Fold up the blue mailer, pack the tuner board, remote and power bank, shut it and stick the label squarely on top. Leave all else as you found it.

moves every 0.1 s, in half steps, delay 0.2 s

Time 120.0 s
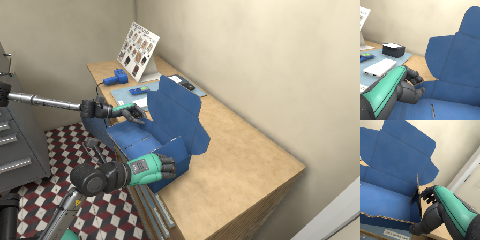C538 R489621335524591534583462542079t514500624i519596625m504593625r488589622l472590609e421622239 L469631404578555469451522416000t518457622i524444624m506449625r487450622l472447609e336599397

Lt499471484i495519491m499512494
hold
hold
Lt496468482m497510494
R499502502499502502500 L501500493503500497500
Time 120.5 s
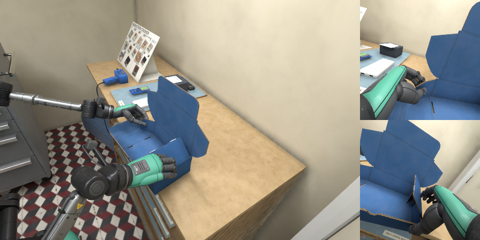C538 R490621335524590535582461543080t514499624i519596625m504593625r488589622l472590609e421621238 L470631403577555468450521416000t521459623i529445624m508450625r487450622l472447609e336598397

R503502497499512502500 L500500490509496492500
R504502493499524502500 L497502487513492487500
R503502490499530502500e481508526 L495502491516490484500e490556443
R503502490499528502500e493504518 L494502492515490481500
R504502493500516500500e501500506 L495502493515490481500
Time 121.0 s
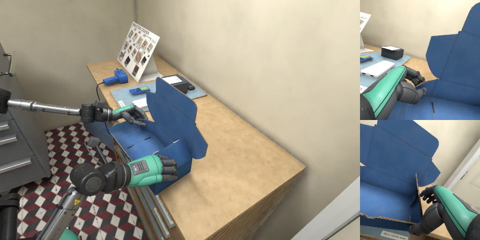C538 R490621334529590532587462531081t514499624i520597625m504593625r488589622l472590609e418623242 L470631402582551475456531416000t521459623i528445624m508450625r487450622l472447609e335606390

R503500497500506500500 L494504495514490486500
R500500500 L494504498509492492500
Lt497469483i491519490m496510494
L499502502
Lm499512493
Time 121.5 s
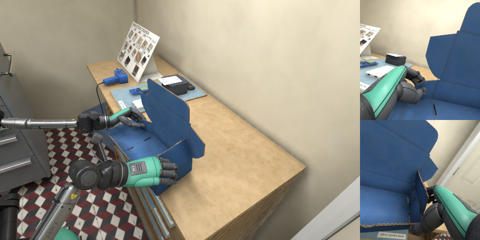C538 R491621333531590529589462524080t514500624i521596625m504593625r488589622l472590609e418623243 L469631401588545485465541416000t520458622i527444624m506449625r487450622l472447609e334616376

Lt500472484m503515491
hold
R498498499
R497498497 Lt499473485
R497498497
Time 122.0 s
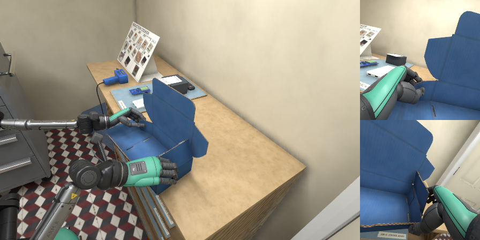C538 R491621333531591529589462524079t514500624i521596626m504593625r488589622l472590609e418623243 L469631401588545485465542416000t517457622i521443624m503449625r487450622l472447609e334616376

hold
hold
hold
R503498500501498496500l500501500
R504498501502498494500t501499500i500499500m500502500r500503500l500503499
R504496501505494491500t500495500i500503500m500506500r500509500l500508497
